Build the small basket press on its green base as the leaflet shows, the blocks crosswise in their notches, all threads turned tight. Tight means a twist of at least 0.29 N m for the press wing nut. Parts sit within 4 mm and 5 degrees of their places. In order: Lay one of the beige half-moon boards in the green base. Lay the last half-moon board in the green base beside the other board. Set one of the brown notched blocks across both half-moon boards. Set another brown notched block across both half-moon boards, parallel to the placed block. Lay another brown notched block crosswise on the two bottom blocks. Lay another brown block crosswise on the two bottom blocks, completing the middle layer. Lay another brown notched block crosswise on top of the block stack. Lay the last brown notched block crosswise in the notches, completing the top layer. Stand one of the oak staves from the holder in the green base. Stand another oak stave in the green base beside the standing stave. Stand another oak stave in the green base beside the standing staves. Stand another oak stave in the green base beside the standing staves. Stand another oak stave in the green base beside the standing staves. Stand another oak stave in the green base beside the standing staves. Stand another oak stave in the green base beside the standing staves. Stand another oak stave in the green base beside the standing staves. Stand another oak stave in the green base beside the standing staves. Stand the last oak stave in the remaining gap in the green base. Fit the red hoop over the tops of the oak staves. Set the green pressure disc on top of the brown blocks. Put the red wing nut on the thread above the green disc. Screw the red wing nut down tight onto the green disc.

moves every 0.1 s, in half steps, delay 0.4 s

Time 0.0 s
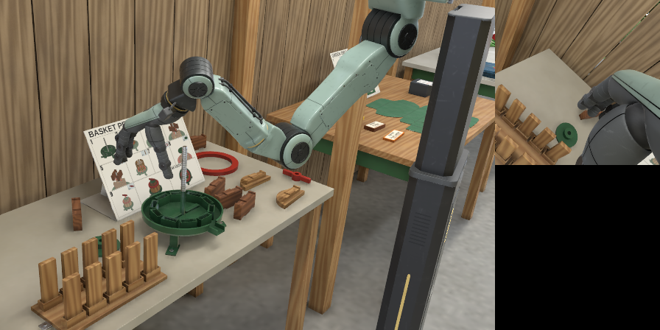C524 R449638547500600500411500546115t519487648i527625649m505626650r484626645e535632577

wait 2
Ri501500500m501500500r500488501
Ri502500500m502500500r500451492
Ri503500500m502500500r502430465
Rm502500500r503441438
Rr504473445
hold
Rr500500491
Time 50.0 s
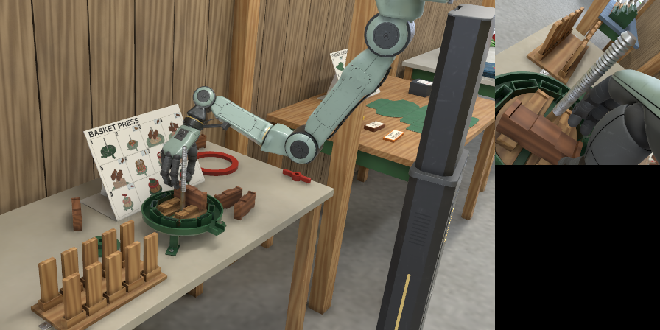C524 R463691642501600498440499420042t520526649i531587651m508587650r487549579e554654639

R572452456499526502500
R563452436497526500500
R557452422497524500500
R551452417497524500500
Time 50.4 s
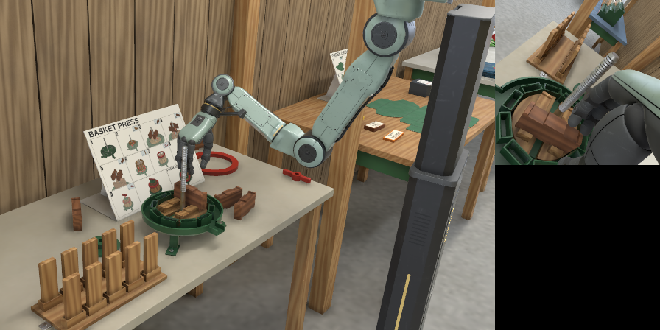C524 R476682648499600497432497427042t520526649i531587651m508587650r487549579e564658639

R545454417497522500500
R533464434497516500500
R524476454497510500500
R511488478497506500500
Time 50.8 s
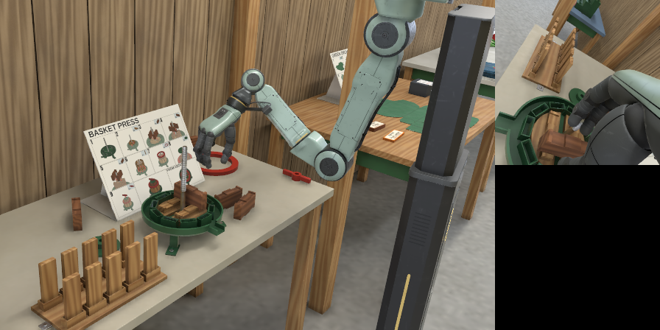C524 R490671635496600497419495442042t520526649i531587651m508587650r487549579e579664630

hold
hold
hold
hold
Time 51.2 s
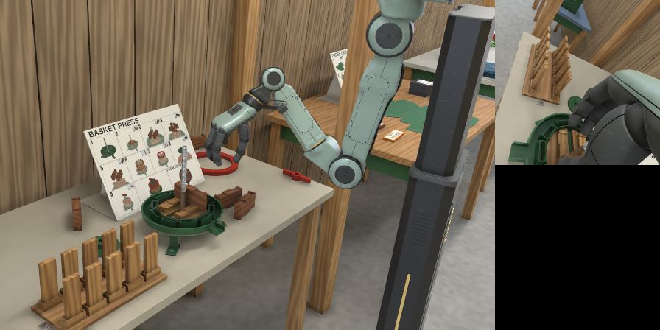C524 R498662620494600496412493454042t520526649i531587651m508587650r487549579e586665624

B500500503
B500500511
B500500523
R500500497 B500500534
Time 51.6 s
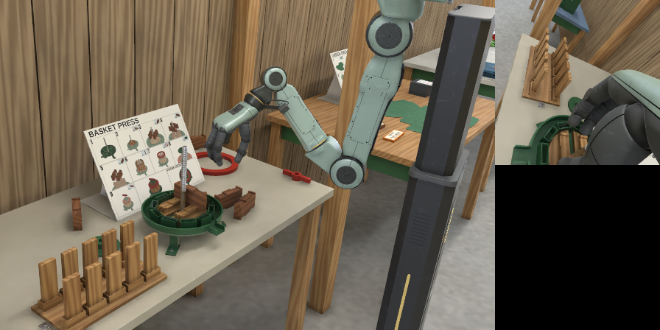C524 R498662620494600495411493455042t520526649i531587651m508587650r487549579e587665624

B500500543
B500500551
B500500556
B500500559
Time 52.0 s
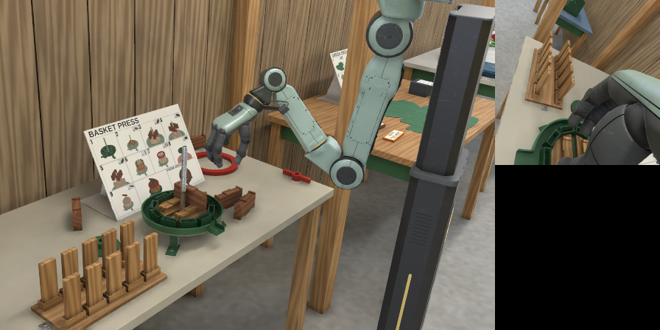C524 R498662616495600495413493451042t520526649i531587651m508587650r487549579e586665623

B500500560
B500500558
B500500553
B500500547
